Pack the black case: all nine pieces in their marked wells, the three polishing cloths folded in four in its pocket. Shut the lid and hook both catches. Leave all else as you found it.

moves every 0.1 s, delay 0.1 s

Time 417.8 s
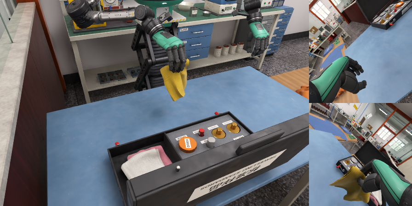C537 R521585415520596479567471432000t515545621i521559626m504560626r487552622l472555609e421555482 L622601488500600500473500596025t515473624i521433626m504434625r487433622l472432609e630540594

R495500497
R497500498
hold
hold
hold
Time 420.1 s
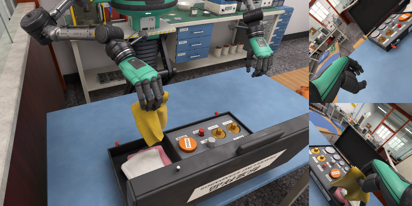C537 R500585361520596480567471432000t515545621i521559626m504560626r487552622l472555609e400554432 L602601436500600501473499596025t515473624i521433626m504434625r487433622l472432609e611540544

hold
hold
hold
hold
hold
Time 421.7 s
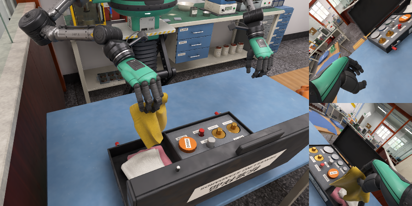C537 R499585359520596479567471432000t515545621i521559626m504560626r487552622l472555609e401554428 L602601435500600500473500596025t515473624i521433626m504434625r487433622l472432609e610540541

R499501476498500500500
R499501474497500499500
R500501473497501499500
R501502472496501499500
R502503472496501499500
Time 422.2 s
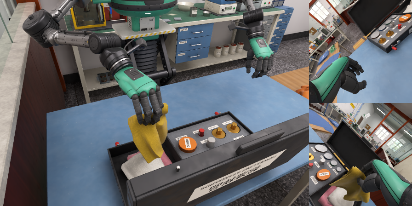C537 R499585347521595477567469432000t515545621i521559626m504560626r487552622l472555609e405555426 L602601435500600500473500596025t515473624i521433626m504434625r487433622l472432609e610540541

R503503473496501499500
R503504473496501499500
R504506474495500499500
R505508475495500499500
R505511476496501499500
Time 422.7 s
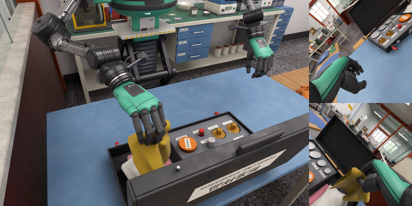C537 R501588333522593470566463434000t515545621i521559626m504560626r487552622l472555609e413556422 L602601435500600500473500596025t515473624i521433626m504434625r487433622l472432609e610540541

R504516480497501500500
R503521486
R502522492498500500500
R500521497
R499516500
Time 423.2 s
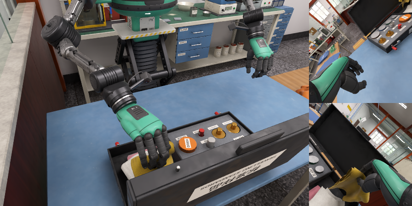C537 R503598323522591465565460436000t515545621i521559626m504560626r487552622l472555609e422559420 L602601435500600500473500596025t515473624i521433626m504434625r487433622l472432609e610540541

R500510501
hold
R500501500
hold
hold
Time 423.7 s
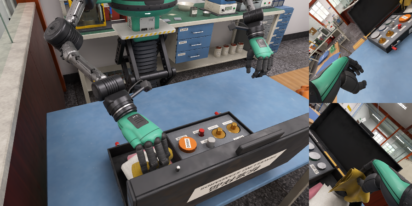C537 R503601323522591465565459436000t515545621i521559626m504560626r487552622l472555609e423560420 L602601435500600500473500596025t515473624i521433626m504434625r487433622l472432609e610540541

hold
hold
hold
R500501500
R500502500
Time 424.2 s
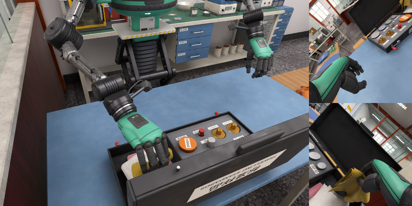C537 R503601323522591465565459436000t515545621i521559626m504560626r487552622l472555609e423560420 L602601435500600500473500596025t515473624i521433626m504434625r487433622l472432609e610540541

R500505501
R499508501
R498511503
R498512505501500500500
R497511508
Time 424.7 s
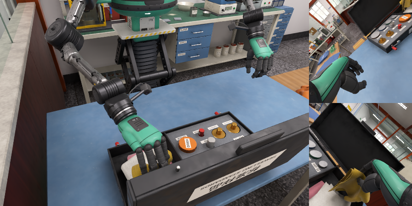C537 R503605324522591465565459436000t515545621i521559626m504560626r487552622l472555609e423561421 L602601435500600500473500596025t515473624i521433626m504434625r487433622l472432609e610540541

R496509510502500500500
R495507511
R495506513502500500500
R495505513502500500500
R495505513502501500500
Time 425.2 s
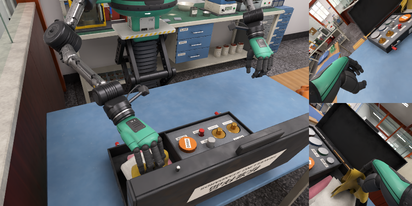C537 R501609329522592468565461435000t515545621i521559626m504560626r487552622l472555609e420563424 L602601435500600500473500596025t515473624i521433626m504434625r487433622l472432609e610540541

R495506512502500500500
R495507512502500500500
R495508512502500500500
R496508512502500500500
R496509511502500500500
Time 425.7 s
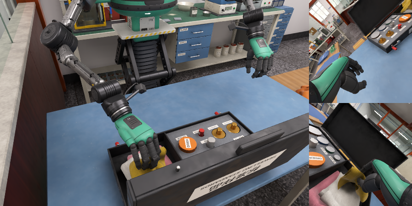C537 R498613336522593471565463433000t515545621i521559626m504560626r487552622l472555609e415565427 L602601435500600500473500596025t515473624i521433626m504434625r487433622l472432609e610540541

R495509511
R495509511501500500500
R496509510
R497508508
R498507507
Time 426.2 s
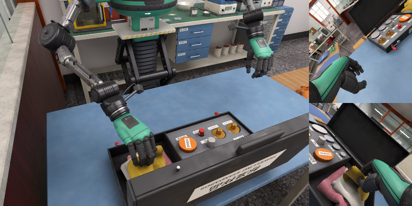C537 R496618341522594473565465432000t515545621i521559626m504560626r487552622l472555609e411566431 L602601435500600500473500596025t515473624i521433626m504434625r487433622l472432609e610540541

R498505505
R499503503
hold
hold
R499501502
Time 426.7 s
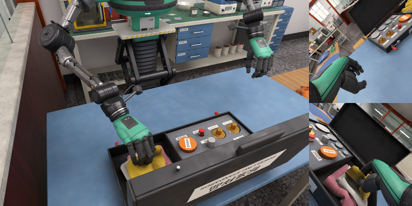C537 R495620343522594473565465432000t515545621i521559626m504560626r487552622l472555609e410567432 L602601435500600500473500596025t515473624i521433626m504434625r487433622l472432609e610540541

R499501503500500499500
R498501504499500498500
R497501505499500497500
R496502506499500497500
R497502506499500497500
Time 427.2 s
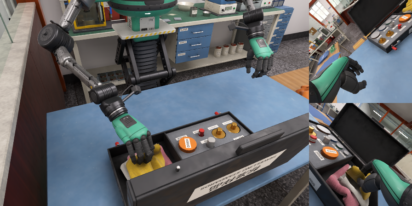C537 R494621346525592472563462433000t515545621i521559626m504560626r487552622l472555609e408568434 L602601435500600500473500596025t515473624i521433626m504434625r487433622l472432609e610540541

R498502505
R499502504499500499500
hold
R500500501
hold
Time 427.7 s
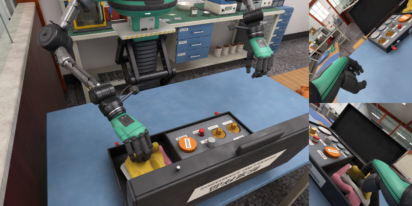C537 R493622347527592470563460433000t515545621i521560626m504560626r487553622l472555609e407569436 L602601435500600500473500596025t515473624i521433626m504434625r487433622l472432609e610540541

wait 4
Rt504523489
Rt502514494i499485495m500492497r500502500l500502500
R500499501t501499501i500494498m500496499r500505500l500505500
Rt500490503i500499499m500499499r500507500l500506500
Rt500488503i500500499l500505500
Rt500489503
Rt500494501i500503500m500502500r500503500l500503500
Rt500498500
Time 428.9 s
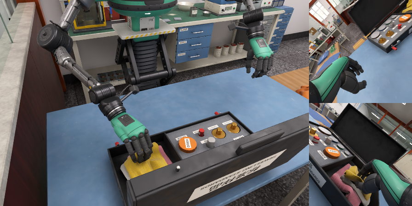C537 R493621347527592470563460433011t515533625i521559625m504559625r487560622l472562609e407569436 L602601435500600500473500596025t515473624i521433626m504434625r487433622l472432609e610540541

R500499500
hold
Rt500499500i500502501m500502501r500502500l500502500
hold
Rt500497500i500503500m500503500r500503500l500503500
R499499501
Rm500502500
hold
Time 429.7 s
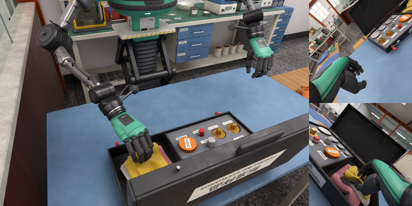C537 R493621348527592470563460433019t515529625i521564625m504564625r487565622l472567609e407569436 L602601435500600500473500596025t515473624i521433626m504434625r487433622l472432609e610540541

Rt500498500i500502500m500502500r500502500l501502500
hold
R500499500
hold
Rt500498500i500502500m500502500r500502500l500502500
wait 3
R500499501t500498500i500502500m500502500r500502500l500502500
hold
hold
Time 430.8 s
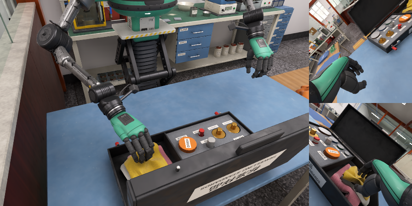C537 R493621348527592470563460433030t515525624i521569625m504569625r487570622l473572609e406569436 L602601435500600500473500596025t515473624i521433626m504434625r487433622l472432609e610540541

hold
Rt500498500i500502500m500502500r500502500l500502500
hold
R499499500
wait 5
R500495500
R500488500
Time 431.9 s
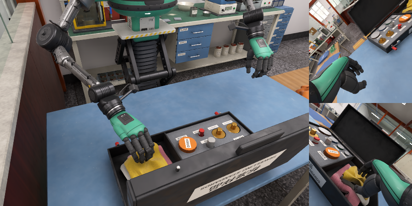C537 R493620348527592470563460433034t515523624i521571625m504571625r487572622l473574609e406568436 L602601435500600500473500596025t515473624i521433626m504434625r487433622l472432609e610540541

R500478499501500500500
R500470497
R500466494501500501500
R500466491502500502500e497484487
R502466488502500502500e500483485
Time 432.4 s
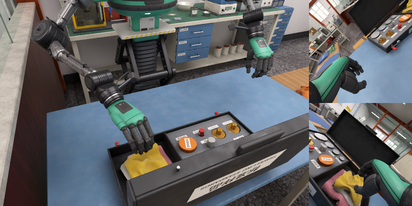C537 R493607346526592472563461433034t515523624i521571625m504571625r487572622l473574609e404565434 L602601435500600500473500596025t515473624i521433626m504434625r487433622l472432609e610540541

R501467485502500501500
R502470483502500501500
R502472479502500501500
R502474477501500501500
R502477476
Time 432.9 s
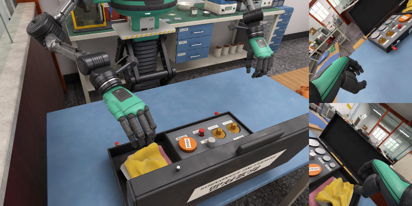C537 R494592337524594475564465431034t515523624i521571625m504571625r487572622l473574609e406557427 L602601435500600500473500596025t515473624i521433626m504434625r487433622l472432609e610540541

R502484481
R502490487500500500500
R500496494
R500498498
hold
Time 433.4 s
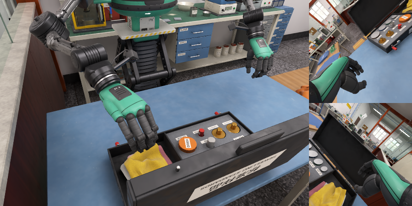C537 R494586330524594475564466431034t515523624i521571625m504571625r487572622l473574609e412555422 L602601435500600500473500596025t515473624i521433626m504434625r487433622l472432609e610540541

hold
R501505503t500497500i500503500m500503500r500503500l500503500
R503511505i500502500m500502500r500502500l500502500
R507520509503500503500t500494500i500505500m500505500r500505500l500505500
R510526511505500505500t501498500i500502500m500502500r500501500l500502500
R510530511508500507500t501494500i500506500m500506500r500506500l500506500
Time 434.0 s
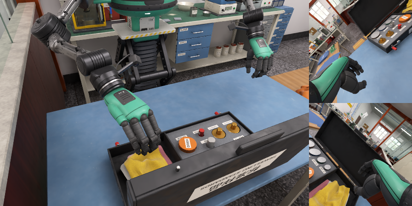C537 R496592333521595478565469431041t514519624i521575625m504575625r487576622l473578609e412556422 L602601435500600500473500596025t515473624i521433626m504434625r487433622l472432609e610540541

R509531511509500509500t500498500i500502500m500502500r500502500l500502500
R509530510509500509500t500493500i500507500m500507500r500507500l500506500
R509531509509500509500t500498500i500501500m501501500r500501500l500501500
R508532507508500507500t500493500i500506500m501506500r500506500l500506500
R506531506505500505500
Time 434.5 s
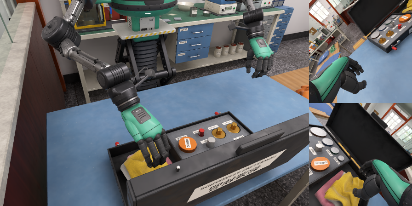C537 R501608338507600493568490427053t515513624i521581625m504581625r487581622l473583610e421559421 L602601435500600500473500596025t515473624i521433626m504434625r487433622l472432609e610540541

R504524504502500503500
R502517503i500502500
R501508502
R500503501
hold
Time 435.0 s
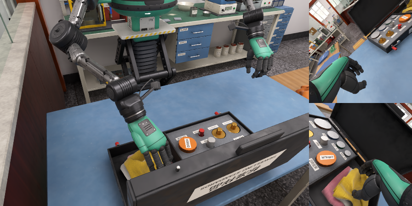C537 R502618340503600496568495427062t515508624i521585625m504585625r487585622l473587610e426561421 L602601435500600500473500596025t515473624i521433626m504434625r487433622l472432609e610540541

hold
R500501500
R500503500
R500505500
R500506500
R500506500
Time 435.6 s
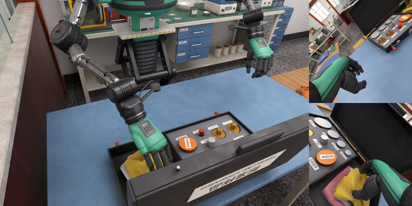C537 R502619340503600496568495427062t515508624i521585625m504585625r487585622l473587610e427562421 L602601435500600500473500596025t515473624i521433626m504434625r487433622l472432609e610540541

R499506500
R499506500
R500505500
R500505500
R500506500
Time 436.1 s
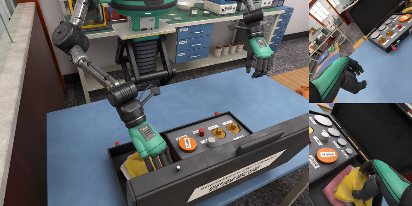C537 R502622340503600496568495427062t515508624i521585625m504585625r487585622l473587610e428563421 L602601435500600500473500596025t515473624i521433626m504434625r487433622l472432609e610540541

R500506501
R500505500
R500505500
R500506500
R500506500
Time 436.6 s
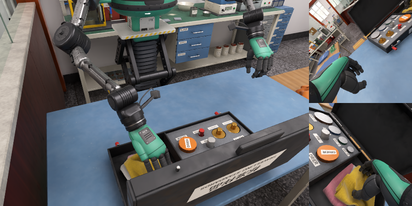C537 R502626340503600496568495427062t515508624i521585625m504585625r487585622l473587610e429564422 L602601435500600500473500596025t515473624i521433626m504434625r487433622l472432609e610540541

R500506500
R500505500
R500506500
R499506500
R499506500
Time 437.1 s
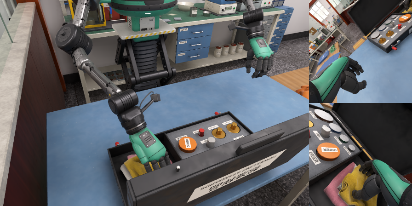C537 R502629340503600496568495427062t515508624i521585625m504585625r487585622l473587610e430564422 L602601435500600500473500596025t515473624i521433626m504434625r487433622l472432609e610540541

R500499500
hold
hold
hold
hold
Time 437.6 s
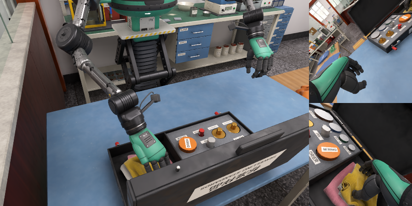C537 R502628340503600496568495427062t515508624i521585625m504585625r487585622l473587610e430564422 L602601435500600500473500596025t515473624i521433626m504434625r487433622l472432609e610540541

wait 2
R500497500
R500492500
R499483500
R499474499
R500468498
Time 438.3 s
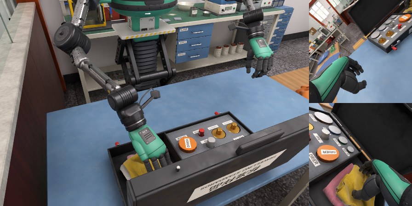C537 R502622340503600496568495427062t515508624i521585625m504585625r487585622l473587610e428563421 L602601435500600500473500596025t515473624i521433626m504434625r487433622l472432609e610540541

R500467498499500499500
R500466498498500497500
R499466498496501495500
R499466497494501494500
R499467496493501494500
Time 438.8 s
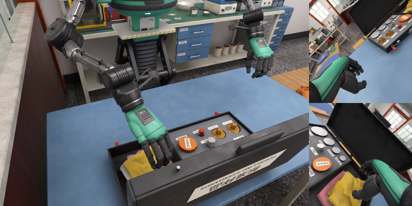C537 R502606339508599491567488427062t515508624i521585625m504585625r487585622l473587610e423560421 L602601435500600500473500596025t515473624i521433626m504434625r487433622l472432609e610540541

R500466495493501494500
R500467494493501493500
R501467494493501493500
R500468493494501494500
R501470492495500495500
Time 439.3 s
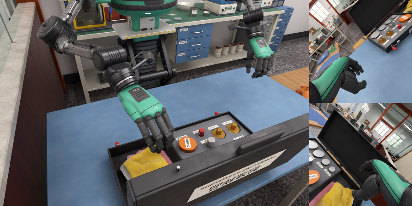C537 R502589335519596478564471428062t515508624i521585625m504585625r487585622l473587610e417558422 L602601435500600500473500596025t515473624i521433626m504434625r487433622l472432609e610540541

R502473492496500496500
R502480493
R501488496
R500495498
hold
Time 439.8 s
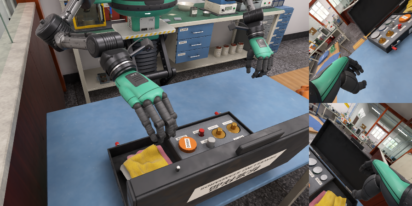C537 R503579332523594474562465430062t515508624i521585625m504585625r487585622l473587610e417556420 L602601435500600500473500596025t515473624i521433626m504434625r487433622l472432609e610540541

R500500500
hold
Rr501499500l500499500
R498503503t500505500i500498500m500499500e495498501
R496507506t500502500m500498500r500498500
R493514510501501501500t500504500i500498500r500498500l500498500
R491520513502501502500t501511499i500494499m500496499r500497500l500497500
